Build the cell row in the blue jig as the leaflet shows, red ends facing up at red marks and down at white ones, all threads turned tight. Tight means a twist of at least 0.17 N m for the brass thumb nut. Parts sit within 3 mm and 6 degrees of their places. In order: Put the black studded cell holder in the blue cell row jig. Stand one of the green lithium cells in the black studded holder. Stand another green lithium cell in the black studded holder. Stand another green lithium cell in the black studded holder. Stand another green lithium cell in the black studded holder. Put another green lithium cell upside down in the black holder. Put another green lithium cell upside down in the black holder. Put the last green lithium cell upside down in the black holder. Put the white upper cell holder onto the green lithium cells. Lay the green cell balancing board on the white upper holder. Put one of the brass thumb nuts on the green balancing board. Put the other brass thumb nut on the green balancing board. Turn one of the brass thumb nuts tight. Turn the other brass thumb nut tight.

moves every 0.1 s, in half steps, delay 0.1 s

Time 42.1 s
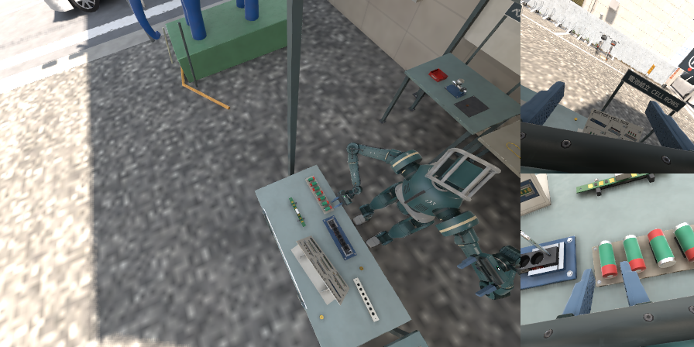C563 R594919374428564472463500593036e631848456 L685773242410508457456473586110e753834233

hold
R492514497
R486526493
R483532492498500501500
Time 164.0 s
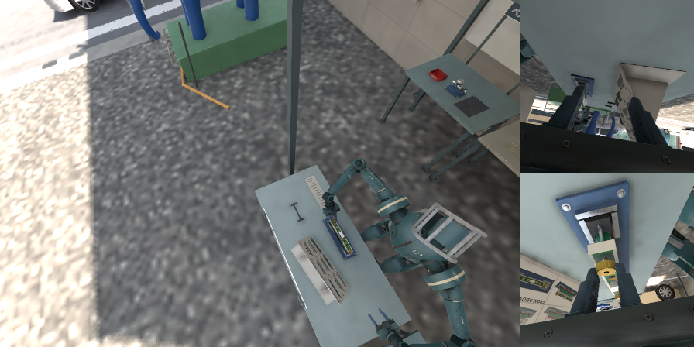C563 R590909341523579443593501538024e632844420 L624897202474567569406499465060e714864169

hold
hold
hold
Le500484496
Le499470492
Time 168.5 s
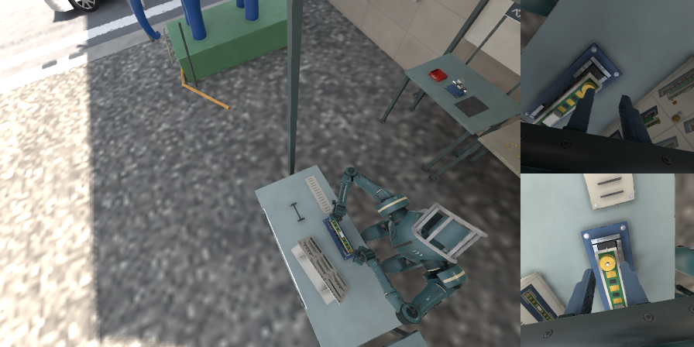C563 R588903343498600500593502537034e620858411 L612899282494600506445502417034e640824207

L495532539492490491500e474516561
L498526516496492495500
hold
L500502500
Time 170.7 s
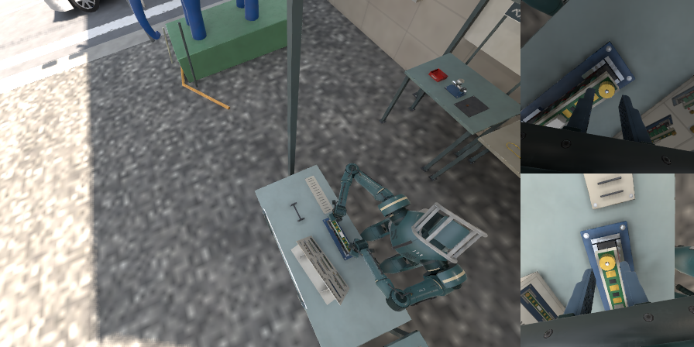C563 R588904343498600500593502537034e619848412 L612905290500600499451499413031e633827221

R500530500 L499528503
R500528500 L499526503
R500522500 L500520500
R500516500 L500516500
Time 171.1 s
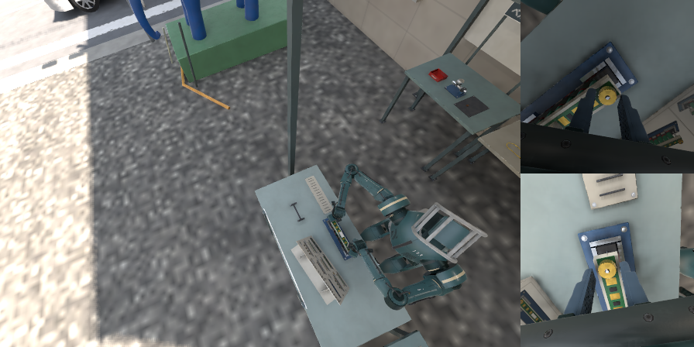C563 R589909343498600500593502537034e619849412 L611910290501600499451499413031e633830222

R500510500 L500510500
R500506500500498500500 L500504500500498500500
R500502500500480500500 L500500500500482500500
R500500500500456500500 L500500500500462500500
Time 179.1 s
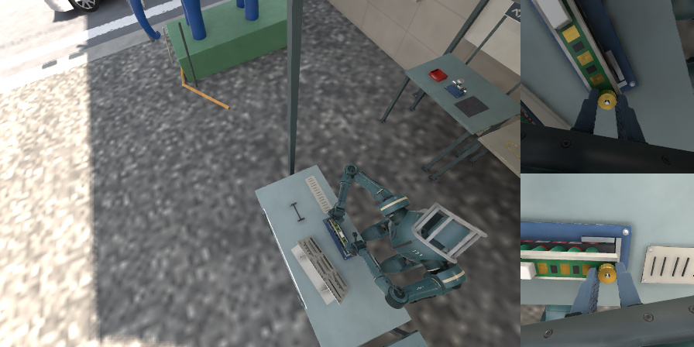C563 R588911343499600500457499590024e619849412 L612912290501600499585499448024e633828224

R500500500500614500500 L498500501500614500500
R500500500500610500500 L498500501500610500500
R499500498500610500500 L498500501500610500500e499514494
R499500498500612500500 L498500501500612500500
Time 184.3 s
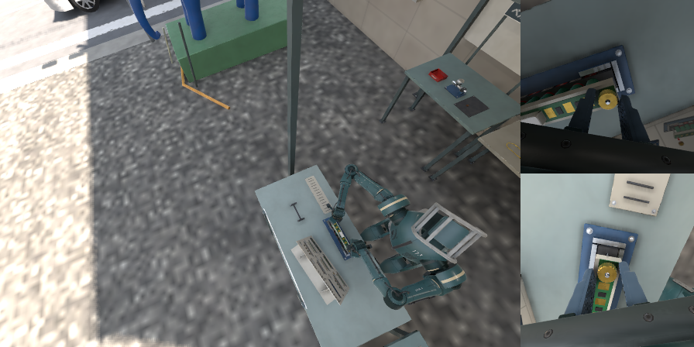C563 R589911343499600500562501578033e619850412 L611912290501600499491499400032e632832223

R500500500500388500500 L500500500500388500500
R500500500500386500500 L500498500500388500500e501484506
R500500500500388500500 L500500500500388500500
R500500500500388500500 L500500500500388500500
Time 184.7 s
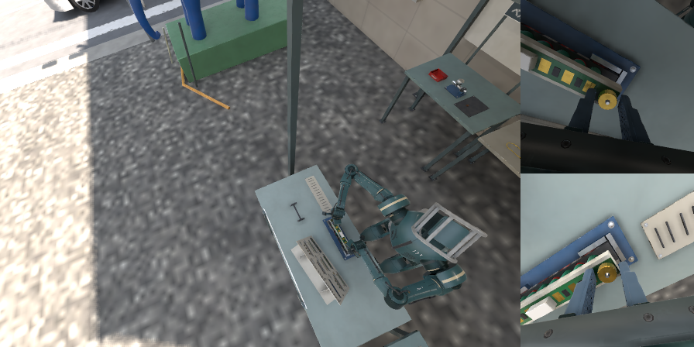C563 R589911343499600500485500599033e619850412 L611912290501600499566499425032e633830223

R500500500500392500500 L500500500500392500500e501484508
R500500500500410500500 L500500500500410500500
R500500500500440500481 L501500502500440500482
R500500500500488500500 L501500502500488500500
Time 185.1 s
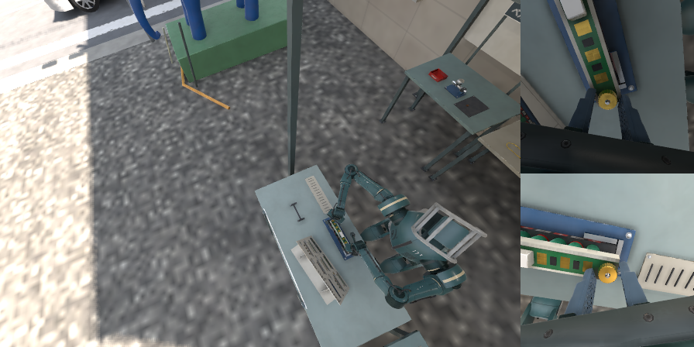C563 R589911343498600500425499566033e619850412 L611913290501600500599499486032e633827225

R500500500500534500500e498490501 L500500500500534500500
R500500500499574498500 L500500500500576500500
R500500500500600500500 L499500498500600500500e498512496
R500500500500612500500 L499500498500610500500
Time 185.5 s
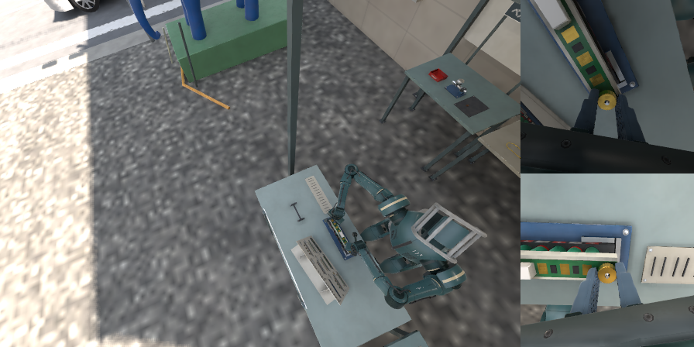C563 R588911343499600500449499586024e619849412 L612912290501600499590499456024e633828224

R500500500500612500500 L497500499500612500500
R500500500500612500500 L497500499500612500500e499508498
R500500500500610500500 L497500499500610500500
R502500499500612500500 L498500501500612500500
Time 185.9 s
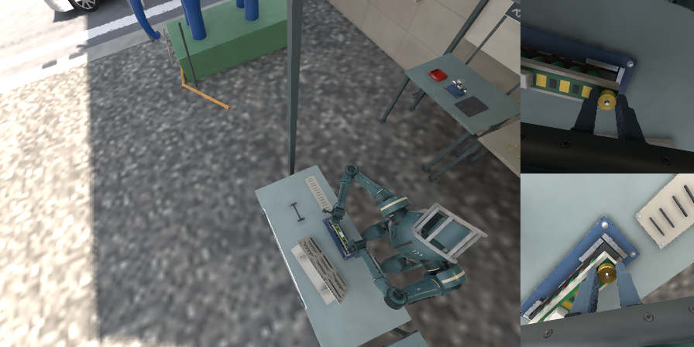C563 R588911343499600500537500593024e619849412 L612912290501600499519499402024e633830223

R502500499500612500500 L498500501500612500500e499510498
R500500500500614500500 L498500501501614502500
R499500498500612500500 L498500501503612501500
R499500498500610500500 L498500501502612499500e500506496
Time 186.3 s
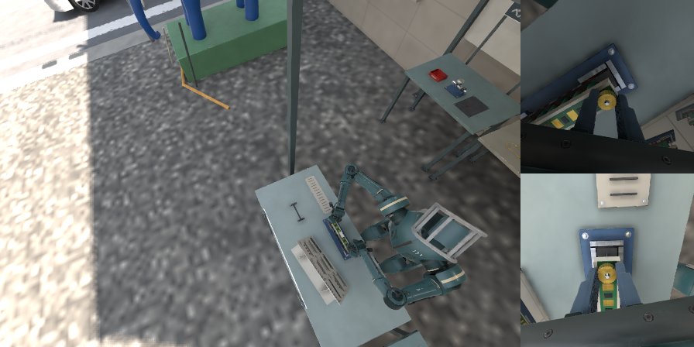C563 R588911343499600500589501545024e619849412 L612912290501600499450499413024e632832222

R499500498500612500500 L498500501500612500500
R500500500500612500500 L499500503500610500500
R500500500500612500500 L499500503502612499500e500504500
R500500500500612500500 L499500503502614499500
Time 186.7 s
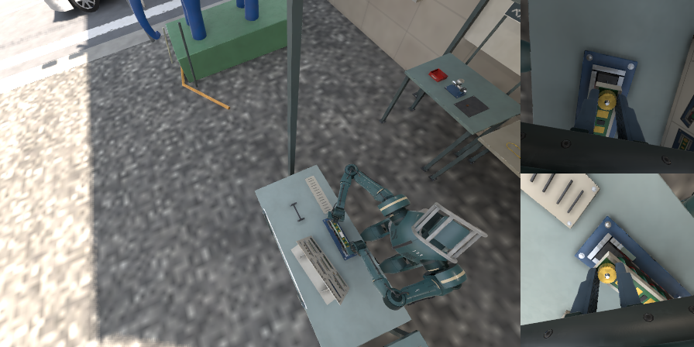C563 R588911343499600500590501456024e619850412 L611912290501600499401500487024e632834222

R499500498500612500500 L499500503502612499500
R499500498500612500500 L499500503502612499500e500506496
R500500500500612500500 L501500502502612499500
R500500500501612502500 L501500502500612500500
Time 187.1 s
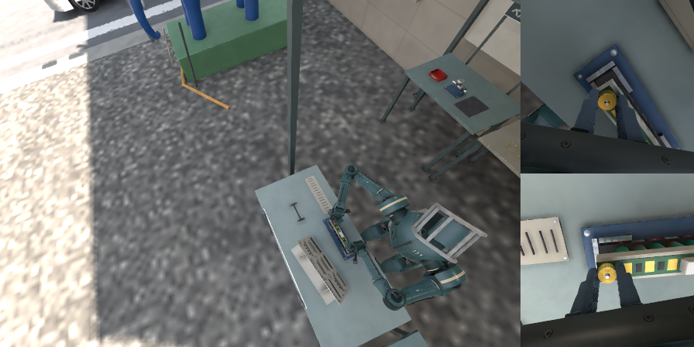C563 R588911343499600500539500408024e619850412 L611912290501600499417501556024e632835221

R500500500500612500500 L501500502500612500500e500504500
R499500498500612500500 L501500502502612499500
R500500500500612500500 L501500502502612499500
R500500500500612500500e500494500 L501500502502612499500e502502499
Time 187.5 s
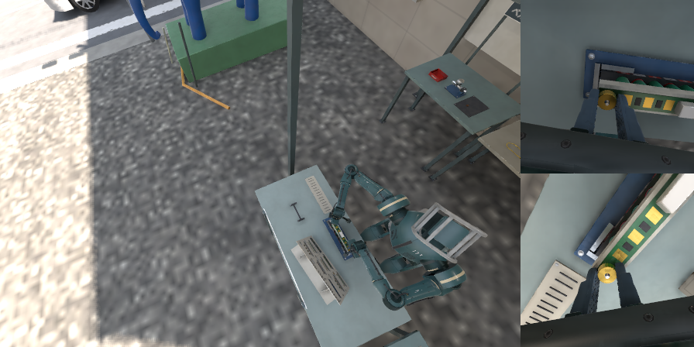C563 R588911343499600499459499409024e619851412 L611913290500600499484501599024e632836221

R500500500500612500500 L502500499502612499500
R500500500500612500500 L502500499502612499500
R500500500500608500500 L502500499502608499500e500504500
R500500500500588500500 L502500499502588499500
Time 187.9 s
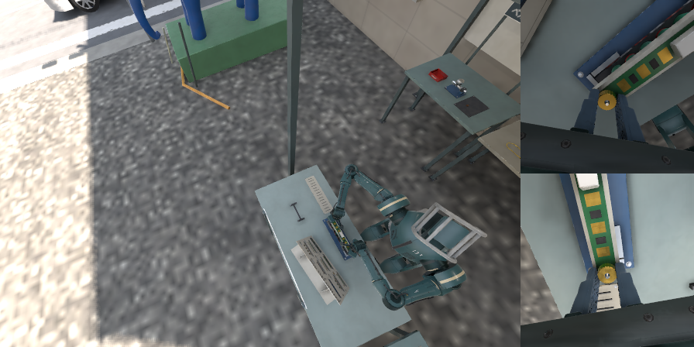C563 R588912343499600499403498477024e619851412 L611913291500600499569500573024e632837221

R500500500500564500500 L502500499500564500500
R500500500500536500500 L501500497500536500500
hold
R500500500500502500500
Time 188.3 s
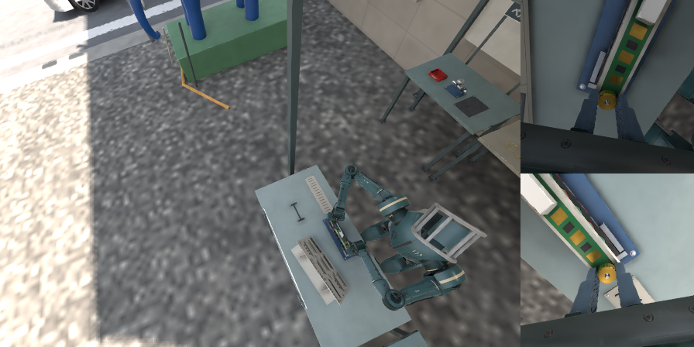C563 R588912343498600499400498507024e620851412 L611913291500600500587500549024e633838221

hold
R500500500500496500510 L499500498500496500510
R500500500500478500509 L499500498500476500508
R500500500500454500500 L499500498500452500500
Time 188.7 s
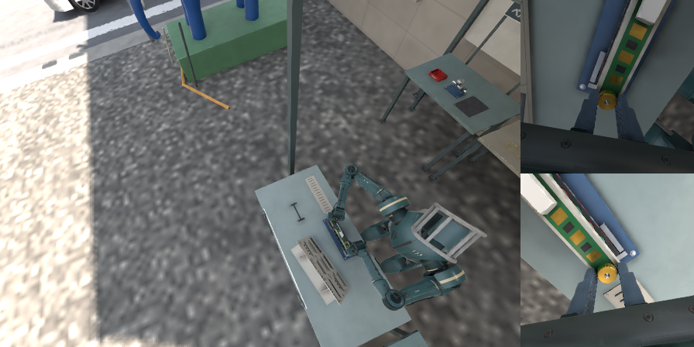C563 R588912343498600499400498504033e619851412 L611913290500600500586500551028e633838221

R500500500500422500500 L500500500500422500500e500496500
R500500500500400500500 L500500500500402500500
R500500500500392500500 L500500500500392500500e500492500
R502500499500388500500 L500502500499388498500
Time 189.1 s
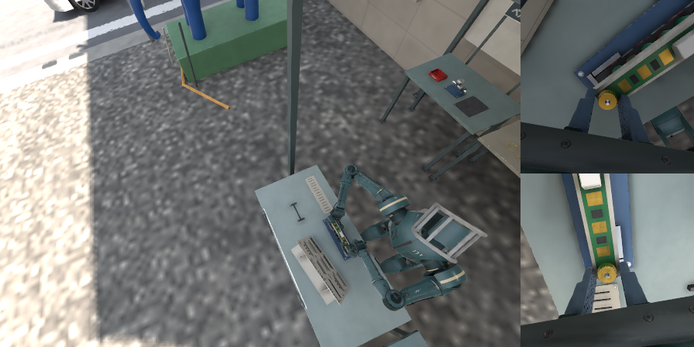C563 R588911343499600499421498439033e619851412 L611913290500600500533500594032e633837220

R500500500500388500500 L501500502499386498500e499494507
R500502500500390500500e497498499 L501500502500388500500
R500500500500388500500 L500498500500388500500
R500498500500386500500 L499498498500388500500
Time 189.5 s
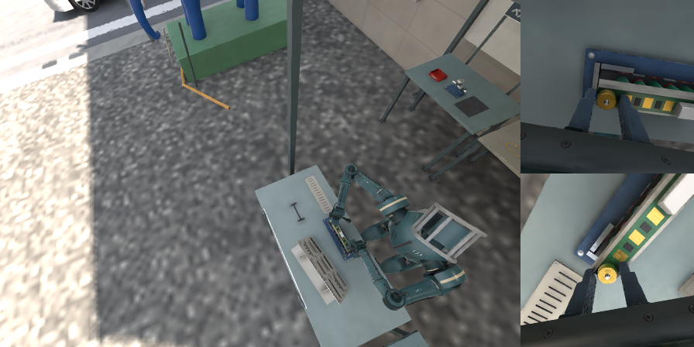C563 R588912343499600499480499402033e619851412 L611913291500600500462501593032e632836221

R500500500500388500500 L500502500500388500500e500496500
R500500500500388500500 L500500500498388501500
R500500500500390500500 L500500500497390499500
R500500500500388500500 L500500500500388500500e500492504
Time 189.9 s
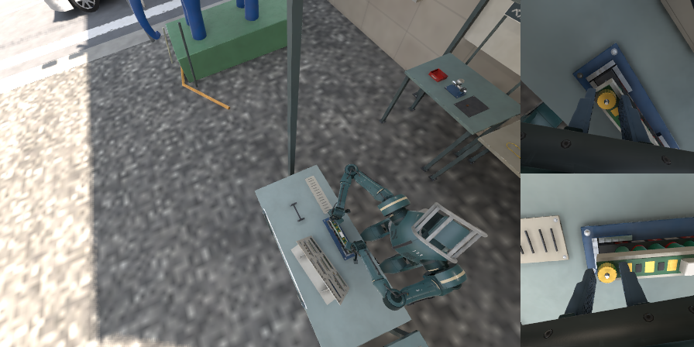C563 R588912343499600500566500425033e619850412 L611913290500600499404501527032e632835222

R500500500500386500500 L500500500500386500500
R500500500500388500500 L500500500500390500500
R500500500500388500500 L500500500500388500500e500490504
R500500500500388500500 L500500500500388500500
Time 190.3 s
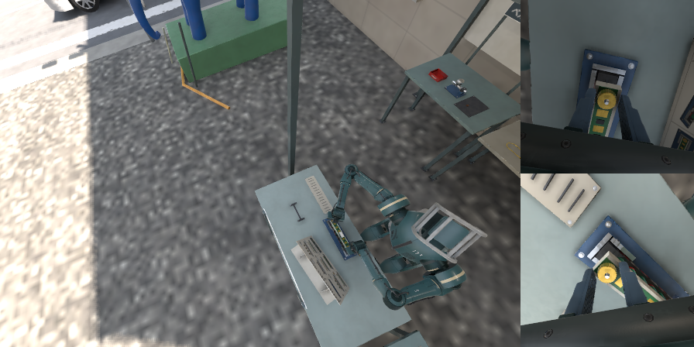C563 R588912343499600500600501498033e619850412 L611913290500600499415500447032e632834222

R500500500500388500500 L500498500500388500500
R500500500500390500500 L500500500500388500500
R500500500500390500500 L500500500500390500500e501490502
R500500500500388500500 L500500500500390500500
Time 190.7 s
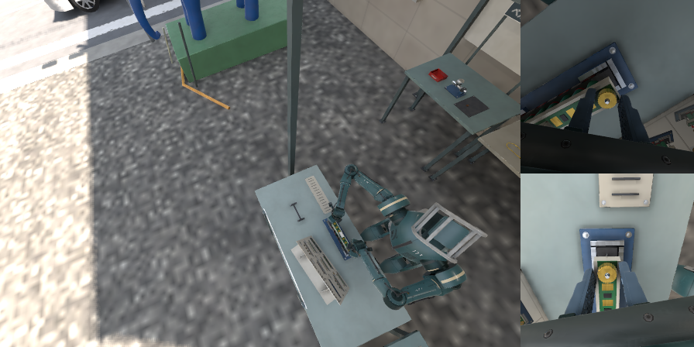C563 R588912343499600500577501564033e619850412 L611913290500600499471499404032e632833222

R500500500498388501500 L501500502500388500500e501490502
R500500500498390501500 L500500500500388500500
R500500500500390500500 L500500500500390500500e502484504
R500500500500388500500e497494497 L500500500500390500500
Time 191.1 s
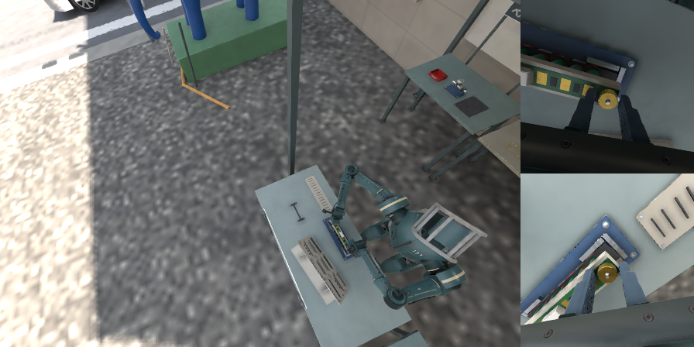C563 R588912343499600500506501600033e619850412 L611913290501600499550499414032e632831223

R500500500500388500500 L500500500500390500500
R500500500500392500500 L500500500500392500500
R500500500500410500500 L501500502502410499500
R500500500498438501482 L501500502502438499482
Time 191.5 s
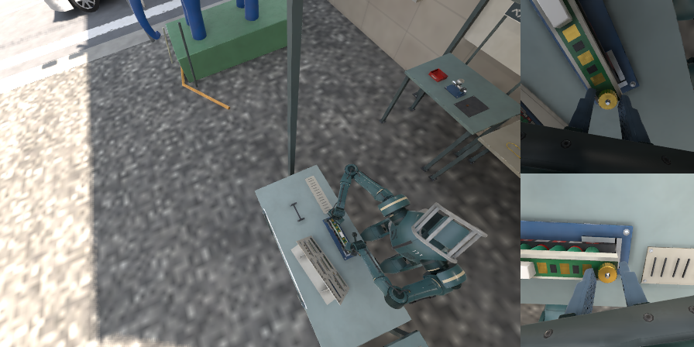C563 R589912343499600500433499574033e619849412 L611913290501600499597499474032e633828224

R500500500498488501500 L500500500500486500500e501494502
R500500500500536500500 L499500498498534501500
R500500500500576500500 L499500498500576500500
R500500500500600500500 L499500498500600500500e499512494
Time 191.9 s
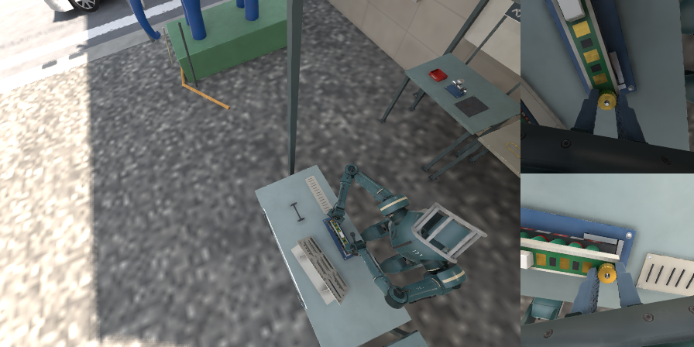C563 R588912343499600500434499575024e619849412 L612913290501600499596499474024e633828224

R500500500500610500500 L499500498501610502500
R500500500500612500500 L497500499501612502500e499508498
R500500500500612500500 L497500499500614500500
R500500500499612498500 L497500499500612500500
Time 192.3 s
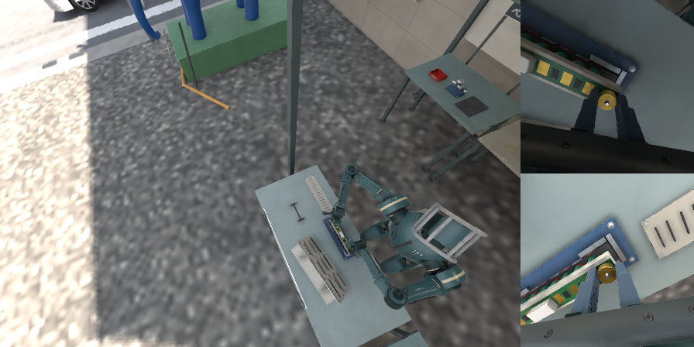C563 R588912343498600500508500600024e619850412 L612913290501600499548499412023e633830223

R500500500499612498500e497496499 L498500501501612502500e498508496
R500500500500612500500 L498500501501612502500
R500500500500612500500 L498500501501612502500
R500500500500612500500 L496500502500612500500e500504500
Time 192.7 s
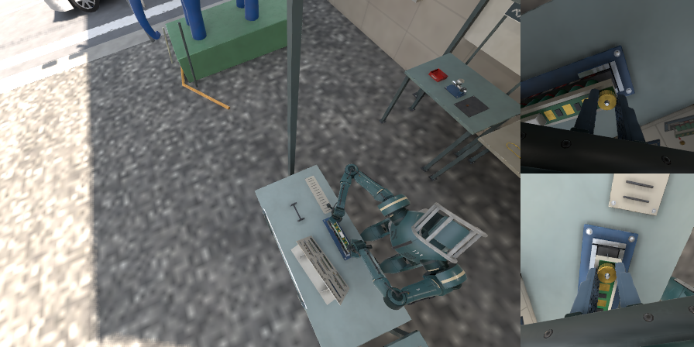C563 R588912343498600500578501563023e619849412 L612913290501600499469499405023e632832223

R500500500500614500500 L496500502502612499500
R500500500500612500500 L498500501502612499500
R500500500500612500500 L499500503503612501500e500506496
R500500500500612500500 L499500503503612501500
